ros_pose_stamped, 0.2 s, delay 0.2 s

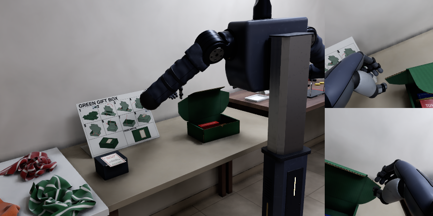R 477 -159 268, 49 35 -80, 85 0 52, 11, tips 16 38 122, 21 64 124, 4 66 124, -12 68 121, -27 70 109. L 514 181 251, 8 -24 -97, -95 -31 0, 26, tips 15 -26 125, 21 -67 125, 5 -68 126, -12 -68 122, -27 -70 109. Base. Camera -951 813 658, 90 -33 -28, -36 -93 -7
right_pose: {position: {x: 0.4769, y: -0.1588, z: 0.2677}, orientation: {x: 0.637, y: 0.703, z: 0.309, w: 0.070}}
right_gripper: {position: 0.0115}
right_thumb: {thumb_x: 0.0161, thumb_y: 0.0382, thumb_z: 0.1216}
right_index: {index_x: 0.0208, index_y: 0.0636, index_z: 0.1241}
right_middle: {middle_x: 0.0041, middle_y: 0.0657, middle_z: 0.1244}
right_ring: {ring_x: -0.0121, ring_y: 0.0682, ring_z: 0.1212}
right_little: {little_x: -0.0272, little_y: 0.0704, little_z: 0.1093}
left_pose: {position: {x: 0.5143, y: 0.1813, z: 0.2508}, orientation: {x: 0.804, y: -0.581, z: 0.105, w: 0.074}}
left_gripper: {position: 0.0260}
left_thumb: {thumb_x: 0.0153, thumb_y: -0.0263, thumb_z: 0.1247}
left_index: {index_x: 0.0213, index_y: -0.0671, index_z: 0.1253}
left_middle: {middle_x: 0.0045, middle_y: -0.0675, middle_z: 0.1256}
left_ring: {ring_x: -0.0122, ring_y: -0.0679, ring_z: 0.1220}
left_little: {little_x: -0.0271, little_y: -0.0696, little_z: 0.1092}
base: {forward: 0.0000, left: 0.0000, turn_left: 0.000}

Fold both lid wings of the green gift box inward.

right_pose: {position: {x: 0.5481, y: -0.1718, z: 0.2553}, orientation: {x: 0.683, y: 0.713, z: 0.152, w: -0.047}}
right_gripper: {position: 0.0259}
right_thumb: {thumb_x: 0.0146, thumb_y: 0.0267, thumb_z: 0.1244}
right_index: {index_x: 0.0208, index_y: 0.0670, index_z: 0.1256}
right_middle: {middle_x: 0.0042, middle_y: 0.0669, middle_z: 0.1255}
right_little: {little_x: -0.0273, little_y: 0.0707, little_z: 0.1093}
left_pose: {position: {x: 0.5148, y: 0.1817, z: 0.2504}, orientation: {x: 0.803, y: -0.581, z: 0.105, w: 0.075}}
left_gripper: {position: 0.0258}
left_thumb: {thumb_x: 0.0152, thumb_y: -0.0264, thumb_z: 0.1247}
left_index: {index_x: 0.0213, index_y: -0.0670, index_z: 0.1258}
left_middle: {middle_x: 0.0046, middle_y: -0.0676, middle_z: 0.1256}
left_ring: {ring_x: -0.0122, ring_y: -0.0678, ring_z: 0.1220}
left_little: {little_x: -0.0272, little_y: -0.0694, little_z: 0.1092}
base: {forward: -0.0001, left: 0.0000, turn_left: 0.000}
